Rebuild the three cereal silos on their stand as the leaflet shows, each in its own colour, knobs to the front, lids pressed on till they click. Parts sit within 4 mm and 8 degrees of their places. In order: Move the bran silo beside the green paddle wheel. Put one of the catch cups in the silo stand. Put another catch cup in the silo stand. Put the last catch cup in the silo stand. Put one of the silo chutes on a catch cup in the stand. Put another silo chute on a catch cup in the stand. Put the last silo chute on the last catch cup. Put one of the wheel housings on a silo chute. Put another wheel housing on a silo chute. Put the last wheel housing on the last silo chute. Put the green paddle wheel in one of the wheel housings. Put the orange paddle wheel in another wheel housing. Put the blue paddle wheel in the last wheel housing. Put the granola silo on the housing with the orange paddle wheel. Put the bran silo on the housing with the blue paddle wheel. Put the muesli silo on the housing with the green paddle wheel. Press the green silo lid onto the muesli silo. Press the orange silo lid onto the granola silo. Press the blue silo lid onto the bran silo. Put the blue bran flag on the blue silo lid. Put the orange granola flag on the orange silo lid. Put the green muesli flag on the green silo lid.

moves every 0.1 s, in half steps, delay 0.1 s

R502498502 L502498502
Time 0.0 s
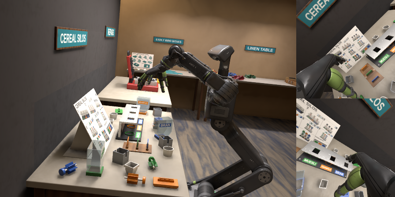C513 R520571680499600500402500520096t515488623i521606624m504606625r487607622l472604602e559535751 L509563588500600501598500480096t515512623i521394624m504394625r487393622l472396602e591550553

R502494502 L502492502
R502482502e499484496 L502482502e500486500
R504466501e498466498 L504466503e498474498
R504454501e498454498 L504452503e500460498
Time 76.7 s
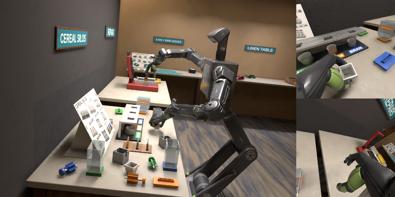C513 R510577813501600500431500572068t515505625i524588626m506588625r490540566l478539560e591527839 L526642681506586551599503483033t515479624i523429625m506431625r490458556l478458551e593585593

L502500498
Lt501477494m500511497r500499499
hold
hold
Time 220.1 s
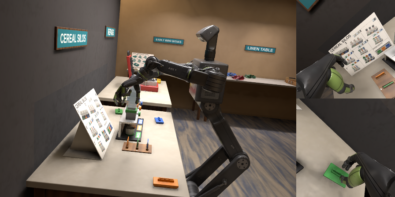C513 R454631763500600500401500488023t515528624i524566625m506566625r490540566l479539559e544557794 L481578578500600500600500495067t515494625i524412626m506412626r490460566l478460559e574540544

hold
R502496498 L502496504
hold
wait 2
R500514502t500503500i500499500m500499500
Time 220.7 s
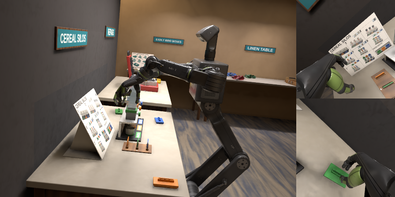C513 R454631762500600500401500488023t515528624i524566625m506566625r490540566l479539559e544557794 L481578578500600500600500495067t515494625i524412626m506412626r490460566l478460559e574540544

R498530504t500508498i499496499m500497499r500500498l500501499
R498544506500502502500t500503500i500498500m500499500r500499500l500501500
R498548504t500498500r500500501l500500501
R502538504t500496501r500500501
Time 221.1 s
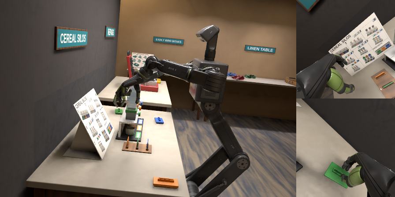C513 R453637763500600500401500489015t515533623i523563625m506564625r490540565l478539559e543560792 L481578578500600500600500495067t515494625i524412626m506412626r490460566l478460559e574540544

R502522502
hold
R502502500
hold
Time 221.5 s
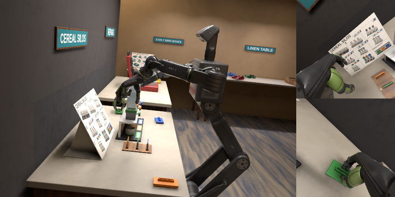C513 R453643763499600500401499489020t515530624i524564625m506564625r490540566l478539560e542562791 L481578578500600500600500495067t515494625i524412626m506412626r490460566l478460559e574540544

hold
Rt500505500i500495500m500495500
hold
Rt500506500i500495500m500495500
Rt501507500i500495500m500495500
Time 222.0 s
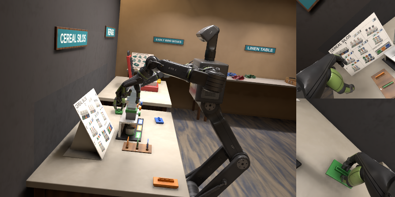C513 R453643763500600500401500489015t514531625i524560625m506561625r490540566l478539560e542562791 L481578578500600500600500495067t515494625i524412626m506412626r490460566l478460559e574540544

Ri500499500m500499500
Rt500508499
Rt501508498i499496499m500496499l501500499
Rt502514495i498491497m499492497r500500497l501500498
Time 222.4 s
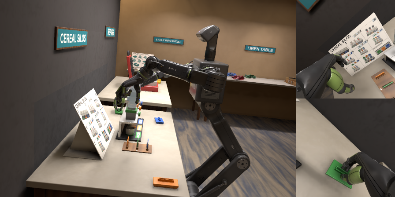C513 R453642763499600500401499489010t515534626i524559626m507560626r490540566l479539560e542562791 L481578578500600500600500495067t515494625i524412626m506412626r490460566l478460559e574540544

Rt502521492i498487496m499489495l501500497
Rt502522492m499489495r500500497
R504496502r500500497l501500497
R504486502t502522492r500500497
R504460494r500500497l500500498
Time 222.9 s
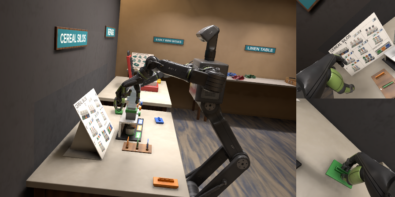C513 R453643763500600500401500489008t514535625i525557626m506558626r490540562l479539556e542562791 L481578578500600500600500495067t515494625i524412626m506412626r490460566l478460559e574540544

R506428480i497490496r500500497l500500498
R509402464
R513386450t503522492r500501498l500501498
R515380442
